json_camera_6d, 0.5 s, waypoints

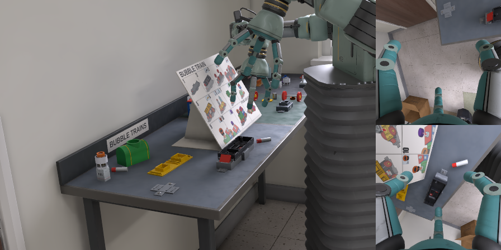R 204 -77 1643, -14 97 20, 81 23 -54, 105, tips 0 -61 146, 52 30 146, -52 31 147. L 144 -131 1199, -39 91 16, 13 -12 98, 142, tips 0 82 147, 71 -41 147, -71 -41 147. Base. Camera 566, -7 -95 -29
{"right": {"position": [0.204, -0.077, 1.643], "rotation": [0.568, -0.092, 0.818, 0.811, 0.228, -0.538], "gripper": 0.105, "thumb": [0.000, -0.061, 0.146], "index": [0.052, 0.030, 0.146], "middle": [-0.052, 0.031, 0.147]}, "left": {"position": [0.144, -0.131, 1.199], "rotation": [-0.914, -0.400, 0.073, 0.130, -0.116, 0.985], "gripper": 0.142, "thumb": [0.000, 0.082, 0.147], "index": [0.071, -0.041, 0.147], "middle": [-0.071, -0.041, 0.147]}, "base": [0.000, 0.000, 0.000]}

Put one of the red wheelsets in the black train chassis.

{"right": {"position": [0.250, -0.204, 1.815], "rotation": [0.918, -0.118, 0.379, 0.397, 0.292, -0.870], "gripper": 0.106, "thumb": [0.000, -0.061, 0.146], "index": [0.052, 0.031, 0.146], "middle": [-0.052, 0.031, 0.147]}, "left": {"position": [0.144, -0.131, 1.199], "rotation": [-0.914, -0.399, 0.073, 0.129, -0.116, 0.985], "gripper": 0.142, "thumb": [0.000, 0.082, 0.147], "index": [0.071, -0.041, 0.147], "middle": [-0.071, -0.041, 0.147]}, "base": [0.000, 0.000, 0.000]}
